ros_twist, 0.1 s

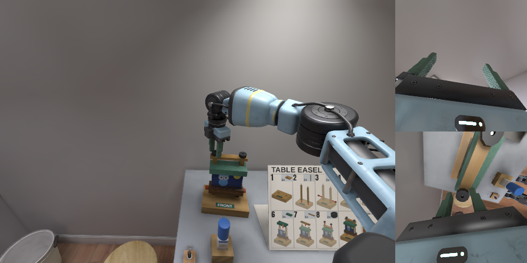R 599 -331 274, 1 0 -100, -100 -6 -1, 41. L 579 284 777, 93 -37 -3, 26 70 -66, 110. Base. Camera 119 -37 655, 81 -36 -46, -41 -91 0

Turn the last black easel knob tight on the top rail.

right_twist: {linear: {x: 0.003, y: -0.002, z: 0.055}, angular: {x: 0.00, y: 0.00, z: 0.00}}
right_gripper: {position: 0.041}
left_twist: {linear: {x: 0.000, y: 0.000, z: 0.000}, angular: {x: 0.00, y: 0.00, z: 0.00}}
left_gripper: {position: 0.110}
cmd_vel: {linear: {x: 0.000, y: 0.000}, angular: {z: 0.00}}
